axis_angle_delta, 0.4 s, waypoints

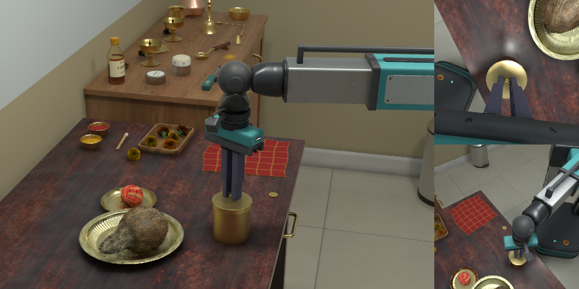R 608 -372 110, 0 0 -100, 28 -96 0, 14. Camera 1410 786 885, -50 -76 -42, -84 54 1

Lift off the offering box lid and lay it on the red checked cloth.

position: 0.0 0.0 2.1; gripper: 0.0
